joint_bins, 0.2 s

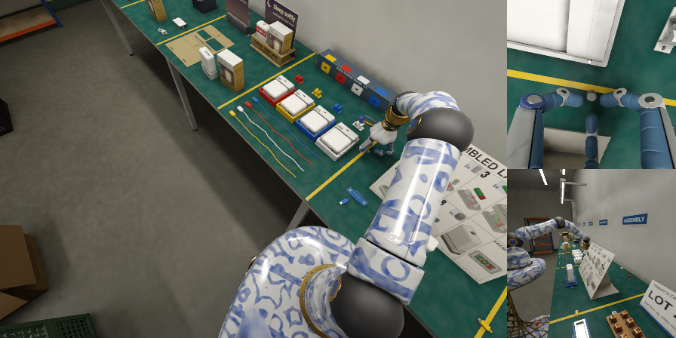R joints 3 65 2 63 -3 52 43, 655 -22 28, -1 -1 -100, 73 -69 0, 28, tips 0 -22 133, 19 11 133, -19 11 133. Torso joints 582. Base. Camera -2 180 788, 42 21 -88, 44 -90 0

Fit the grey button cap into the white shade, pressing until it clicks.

128 133 128 127 128 124 128 50 128 128 128 128 128 128 128 128 128 128 128 128 128
